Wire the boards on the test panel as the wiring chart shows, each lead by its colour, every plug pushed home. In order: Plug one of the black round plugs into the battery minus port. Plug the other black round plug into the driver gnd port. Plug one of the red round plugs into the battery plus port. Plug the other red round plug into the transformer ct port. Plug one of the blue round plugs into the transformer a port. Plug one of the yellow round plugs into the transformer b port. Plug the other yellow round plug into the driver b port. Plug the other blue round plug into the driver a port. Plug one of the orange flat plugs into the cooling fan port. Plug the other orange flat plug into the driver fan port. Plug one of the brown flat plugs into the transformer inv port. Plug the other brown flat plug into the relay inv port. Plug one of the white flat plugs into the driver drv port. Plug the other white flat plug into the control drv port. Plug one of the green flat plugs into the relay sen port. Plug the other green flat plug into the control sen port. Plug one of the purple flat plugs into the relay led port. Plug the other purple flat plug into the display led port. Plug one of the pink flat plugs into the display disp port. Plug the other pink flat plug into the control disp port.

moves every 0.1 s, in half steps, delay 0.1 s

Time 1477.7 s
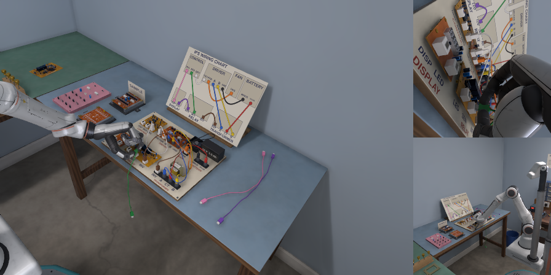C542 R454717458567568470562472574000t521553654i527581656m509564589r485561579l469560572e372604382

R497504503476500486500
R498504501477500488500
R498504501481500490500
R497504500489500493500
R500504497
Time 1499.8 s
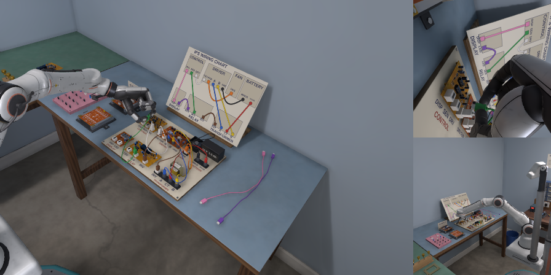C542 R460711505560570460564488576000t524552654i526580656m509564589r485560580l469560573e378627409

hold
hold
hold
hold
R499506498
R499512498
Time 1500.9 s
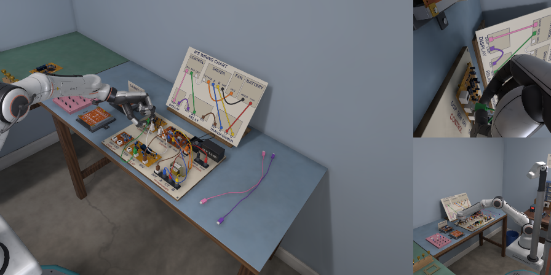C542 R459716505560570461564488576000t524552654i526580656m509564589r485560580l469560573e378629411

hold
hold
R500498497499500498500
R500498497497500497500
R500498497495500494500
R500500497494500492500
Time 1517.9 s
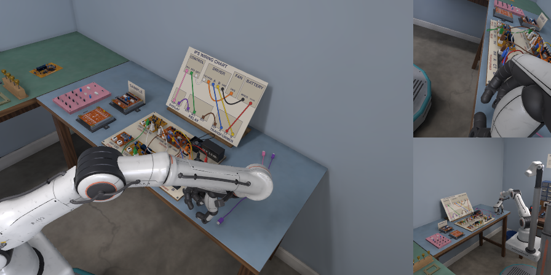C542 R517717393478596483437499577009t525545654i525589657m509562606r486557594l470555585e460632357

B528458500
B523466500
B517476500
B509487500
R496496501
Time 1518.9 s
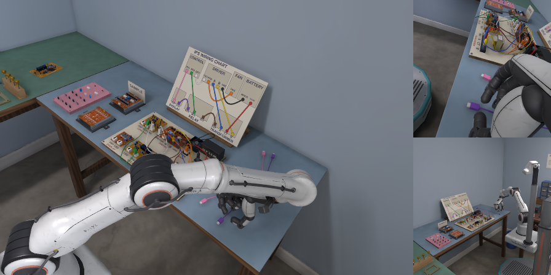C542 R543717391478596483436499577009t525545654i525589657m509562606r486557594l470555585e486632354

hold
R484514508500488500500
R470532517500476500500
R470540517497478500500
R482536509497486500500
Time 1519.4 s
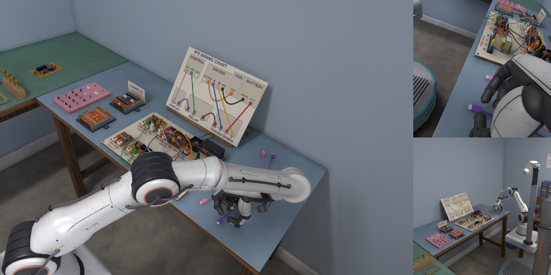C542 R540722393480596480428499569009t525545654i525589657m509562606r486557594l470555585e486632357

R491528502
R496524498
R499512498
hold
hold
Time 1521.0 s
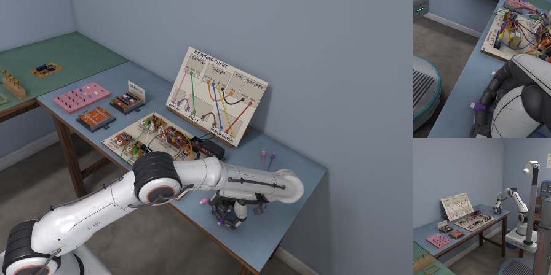C542 R539728394481596478425500567000t525551653i526580655m509561601r486557590l470556581e486634359

R496504498m500500495r500500496l501501496
Rr500501496
Rm500500496r500501496l500501497
Rm500500496r500501496l500501497
hold
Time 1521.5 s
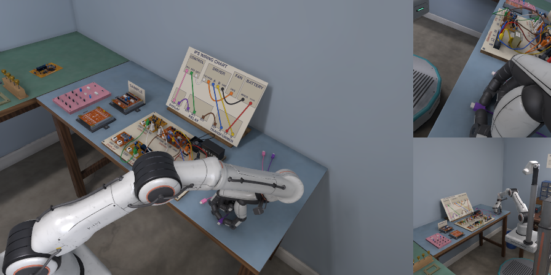C542 R539728394481596479425500567000t525551653i526580656m509562595r486558584l470558576e486634359

Rm500501496r499501497l500501497
R497490500
R496478498
R497458500t501509496i502490495m500502498r500502498l500501499
R497440500t500505498i501494497l500501499
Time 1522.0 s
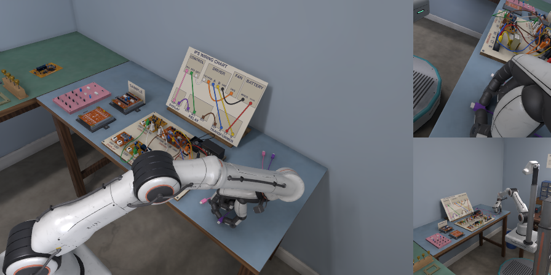C542 R538724394481596479425500566000t525552654i526581656m509563590r486559580l469559573e485633359

R498424504500502500500t501504498i501495497r500502499
R501410507500506497500t501506498i501493497
R503406510499516493500t501507497i501492496
R503412510500526487500i501493497
R504418512500532484500i502492496
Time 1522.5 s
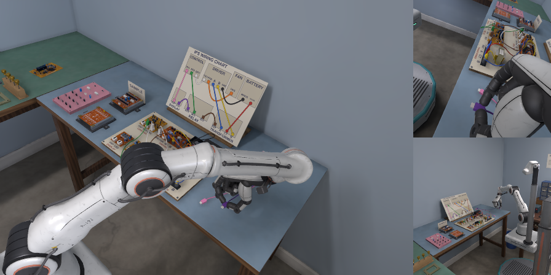C542 R539703396483597480431503573000t525551654i526580656m509564589r486561579l469560572e481626357

R506422513500534484500t501509496i502491495
R508420516500534484500t501510496i502490495
R508422516502534483500t501511495i502489494
R507422518502534483500
R508420516500534482500t501512495i502487494
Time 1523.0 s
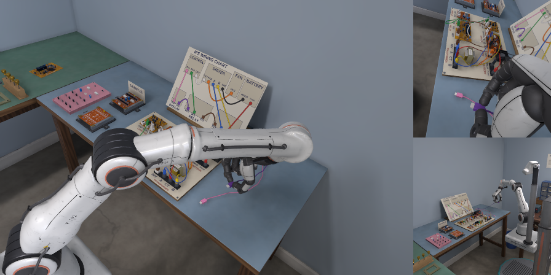C542 R542682400492598484459511590000t525552654i527580656m509564589r486561579l469560572e469614353

R508420516502534480500
R508420516502534480500
R505420516500534482500
R507422518500534482500
R507420518502534480500
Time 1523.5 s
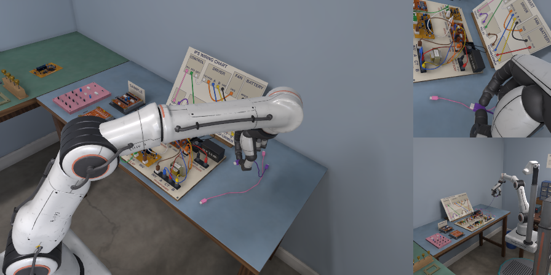C542 R545661405502599485492515598000t525551654i526580657m509564589r486561579l469560572e456605350

R508420516502534480500
R508422516500534482500
R507422518500534482500
R508426516500532482500
R507434515500526484500
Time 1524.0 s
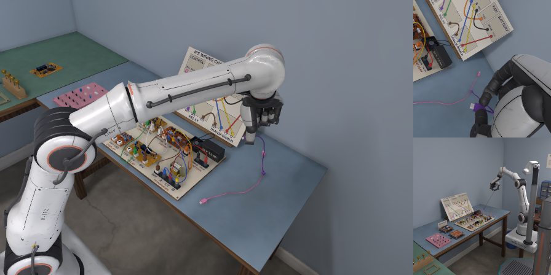C542 R548640410512598483526513596000t525551654i526580657m509564589r486561579l469560572e446600349

R506440513500524484500
R504444512499524486500
R503446510500522487500
R504448512501522489500
R504446512500522487500
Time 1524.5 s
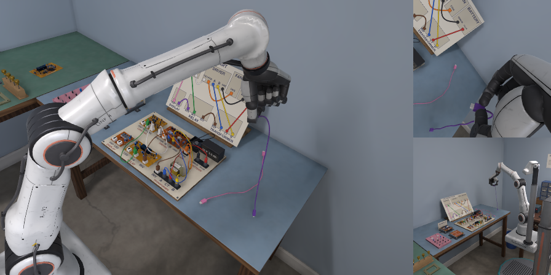C542 R551625414519596479549509587000t525551654i526580657m509564589r486561579l469560572e443599351

R504448512500522487500
R504450512500522487500
R506450511500522487500
R504446512500522487500t503513495i502488493
R506440513500526487500
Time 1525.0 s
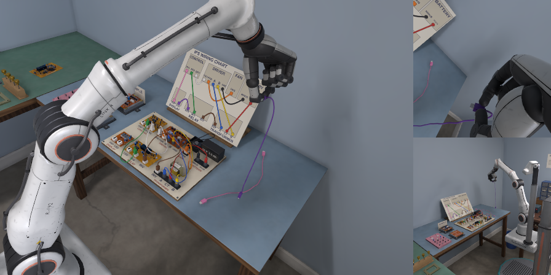C542 R553611417524594475567502574000t525551654i526580657m509564589r486561579l469560572e444601355

R503450510500522490500
R501476504
hold
hold
R499498498499500498500
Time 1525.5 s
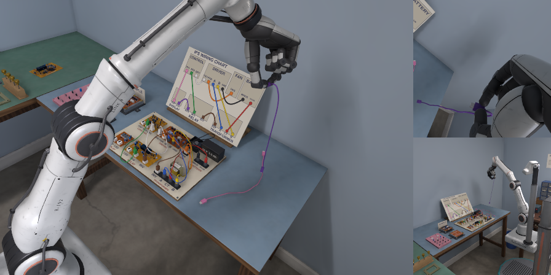C542 R554603419526592472576499565000t525552654i526580657m509564589r486561579l469560572e449605362

hold
hold
hold
hold
hold
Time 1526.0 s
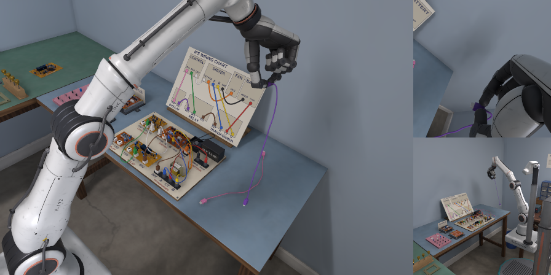C542 R554603419527592471576498565000t525552654i526580657m509564589r486561579l469560572e449605362

R497498497
hold
hold
hold
hold
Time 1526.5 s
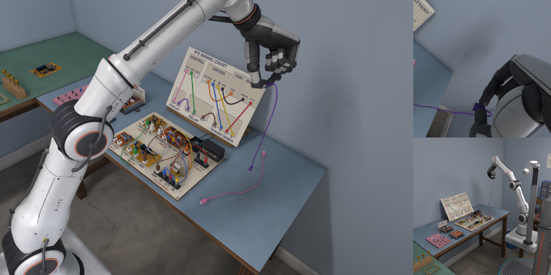C542 R554603419527592471576498565000t525552654i526580657m509564589r486561579l469560572e449604362

hold
hold
hold
hold
hold
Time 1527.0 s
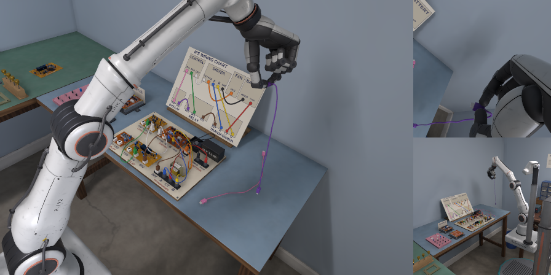C542 R554603419527592471576499565000t525552654i526580657m509564589r486561579l469560572e449604362

hold
hold
hold
hold
hold
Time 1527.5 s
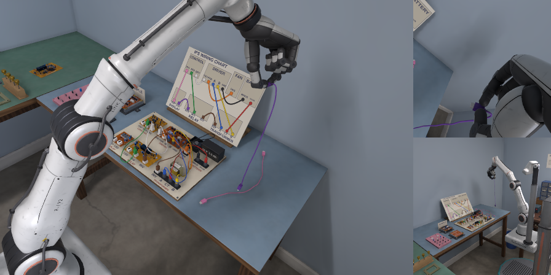C542 R554603419527592471576498565000t525552654i526580657m509564589r486561579l469560572e449604362

hold
hold
hold
hold
hold
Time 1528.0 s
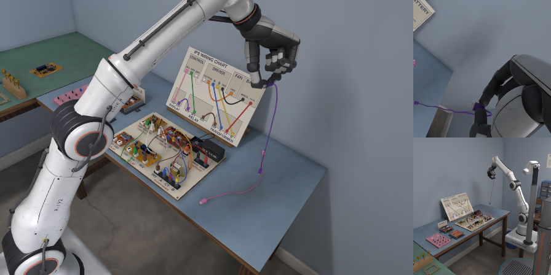C542 R554603419527592471576499565000t525552654i526580657m509564589r486561579l469560572e449604362

hold
hold
hold
hold
hold
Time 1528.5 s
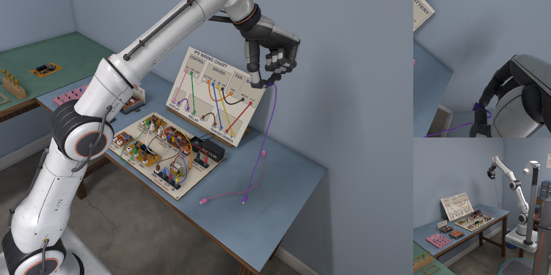C542 R554603419527592471576498565000t525552654i526580657m509564589r486561579l469560572e449604362

hold
hold
hold
hold
hold
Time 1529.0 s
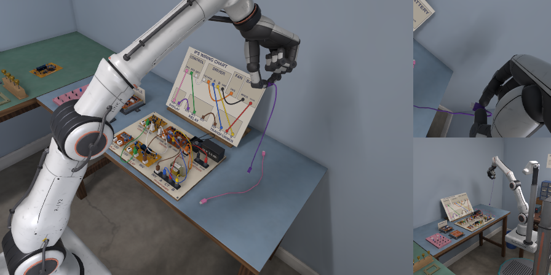C542 R554603419527592471576499565000t525552654i526580657m509564589r486561579l469560572e449604362

hold
hold
hold
hold
hold
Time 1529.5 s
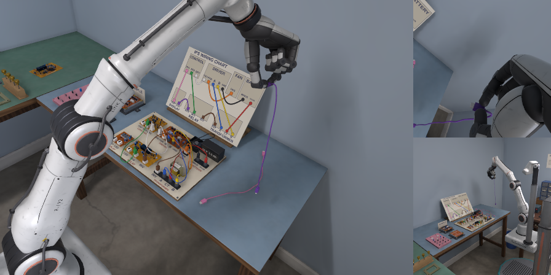C542 R554603419527592471576499565000t525552654i526580657m509564589r486561579l469560572e449604362

hold
hold
hold
hold
hold
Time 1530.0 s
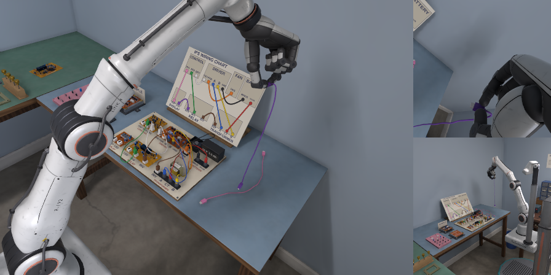C542 R554603419527592471576499565000t525552654i526580657m509564589r486561579l469560572e449604362

hold
hold
hold
hold
hold
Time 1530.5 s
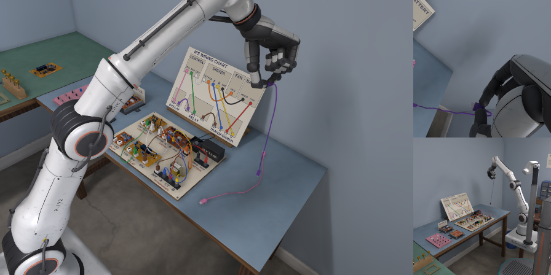C542 R554603419527592471576499565000t525552654i526580657m509564589r486561579l469560572e449604362

hold
hold
hold
hold
hold
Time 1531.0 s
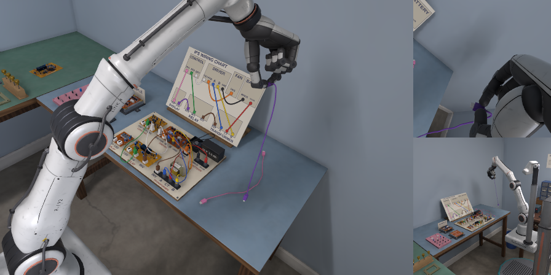C542 R554603419527592471576498565000t525552654i526580657m509564589r486561579l469560572e449604362

hold
hold
hold
hold
hold
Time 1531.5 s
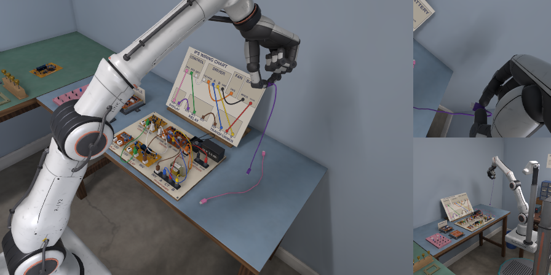C542 R554603419527592471576498565000t525552654i526580657m509564589r486561579l469560572e449604362

hold
hold
hold
hold
hold
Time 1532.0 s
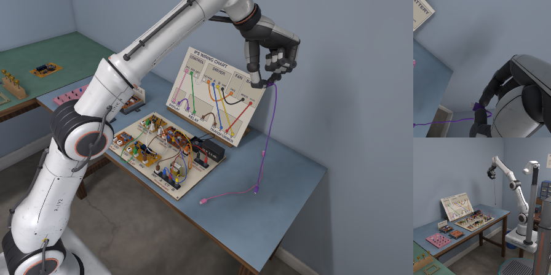C542 R554603419527592471576499565000t525552654i526580657m509564589r486561579l469560572e449604362

hold
hold
hold
hold
hold
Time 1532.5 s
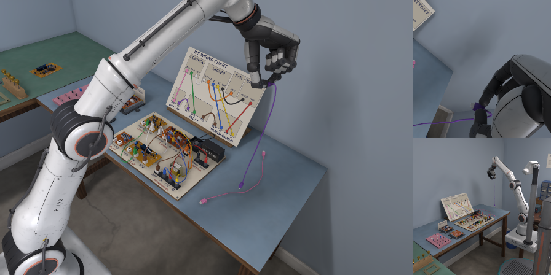C542 R554603419527592471576499565000t525552654i526580657m509564589r486561579l469560572e449604362

hold
hold
hold
hold
hold
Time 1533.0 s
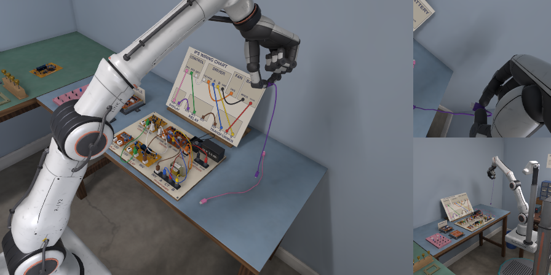C542 R554603419527592471576499565000t525552654i526580657m509564589r486561579l469560572e449604362

hold
hold
hold
hold
hold
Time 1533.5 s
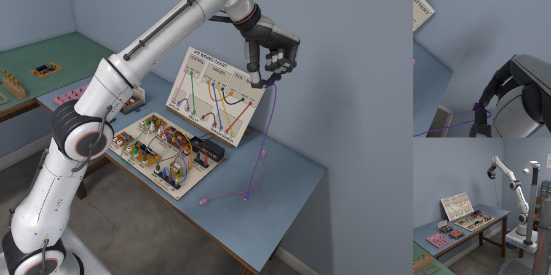C542 R554603419527592471576498565000t525552654i526580657m509564589r486561579l469560572e449604362

hold
hold
hold
hold
hold
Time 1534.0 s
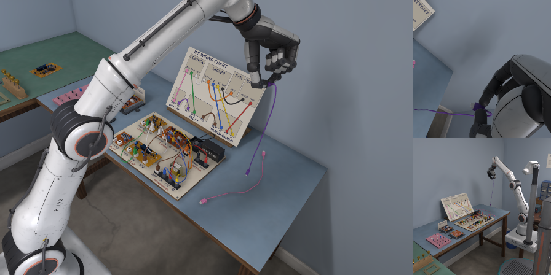C542 R554603419527592471576499565000t525552654i526580657m509564589r486561579l469560572e449604362

hold
hold
R472496481497508500500
R443496464496514498500
R417490452495520497500
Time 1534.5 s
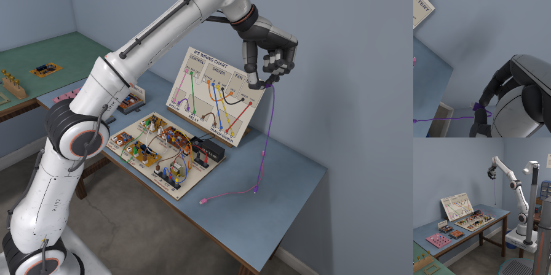C542 R550603416525592469578500562000t525552654i526580657m509564589r486561579l469560572e447603361

R409490448495522497500
R409494448493524498500
R410494447493524498500
R410494447494524499500
R410492447493526501500
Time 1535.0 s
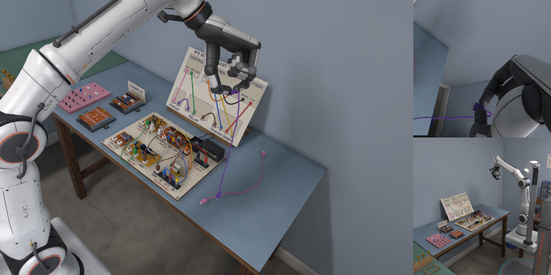C542 R526601402522589460589498545000t526552654i526580657m509564589r486561579l469560572e424595346

R409494448492526499500
R408494451492524499500
R406496458491524502500
R404500470493524503500
R403508494
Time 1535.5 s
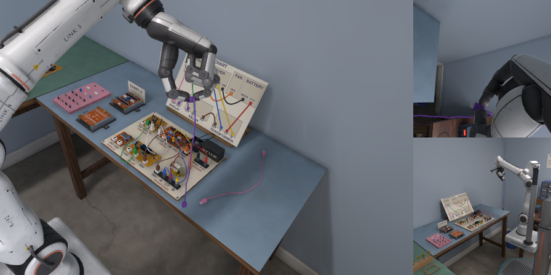C542 R498600388513586451597498522000t526552654i526580657m509564588r486561579l469560572e411594331

R400512517500502503500
R405516538501496504500
R408520552503494507500
R413522558503492507500
R411524559505492506500
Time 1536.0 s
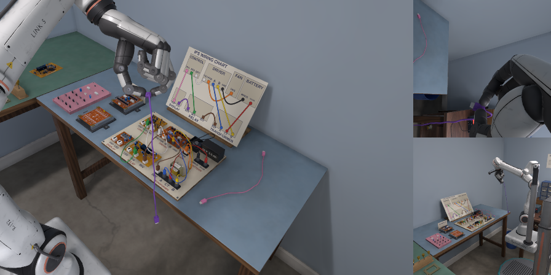C542 R473605398515587454597498526000t526552654i526580657m509564588r486561579l469560572e412595325

R413524561505494506500
R413522561505492506500
R413522561505492506500
R413522558505492506500
R414528559505492506500
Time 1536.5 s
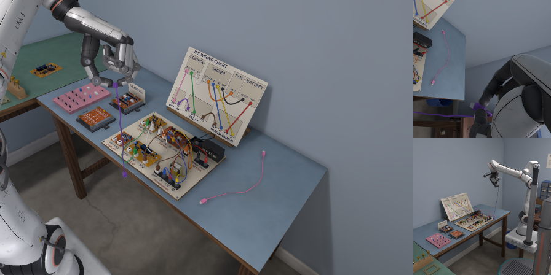C542 R452610412516589458595498532000t526552654i526580657m509564588r486561579l469560572e415594329

R417538557504492505500
R428558551500492503500
R442576542496490501500
R459592536492488496500
R475602526491488495500
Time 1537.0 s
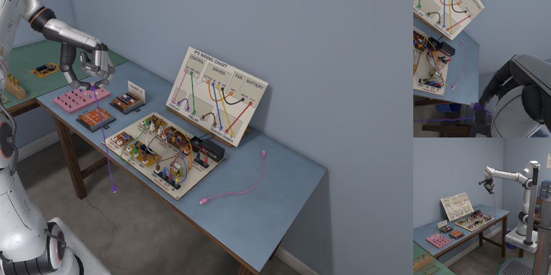C542 R433625426521589458591498541000t526552654i526580657m509564588r486561579l469560572e415594337

R481608521489488496500
R484606518489488496500
R488608520489486493500
R492608522489486493500
R498608523489486493500
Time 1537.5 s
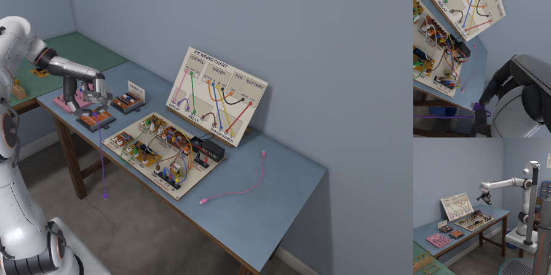C542 R429654431532581451586497551000t526552654i526580657m509564588r486561579l469560572e413594342

R506606523491488495500
R512606524491488495500
R517604527489486493500
R523598535489486493500
R528592547492486493500
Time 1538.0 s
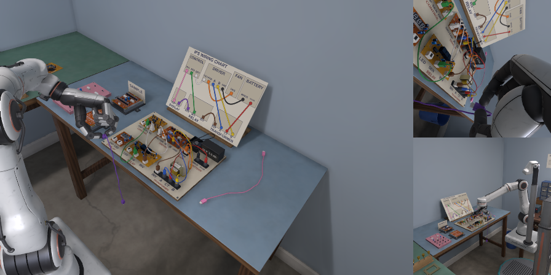C542 R433682438544572446579498561000t526552655i526580657m509564588r486561579l469560572e409596355

R531584560492486493500
R533574569489486493500
R536566576489486493500
R536562579492486493500
R529560561496490495500
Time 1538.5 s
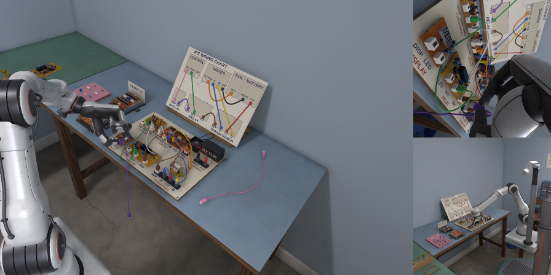C542 R442702456555562444571500570000t526552655i526580657m509564588r486561579l469560572e406604377

R520556540497494497500
R511534520
hold
hold
Rt501508496i501491494r499501499
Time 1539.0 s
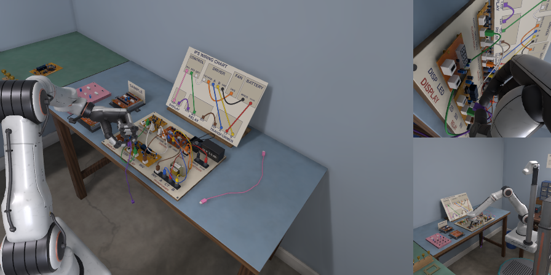C542 R446711463558559444569501572000t526552655i526580657m509564588r486561579l469560572e405611389

R499500498500498500500t501505498i501494496
Ri501494497
hold
hold
hold
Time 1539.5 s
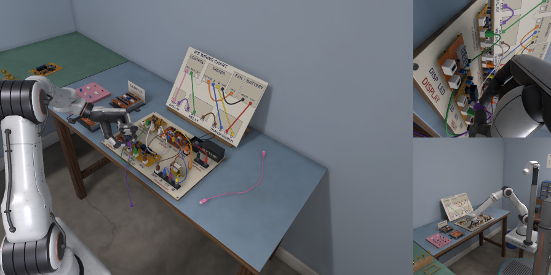C542 R446711464558559445568501573000t526551655i526580657m509564588r485561579l469560572e405611388

hold
hold
hold
hold
hold
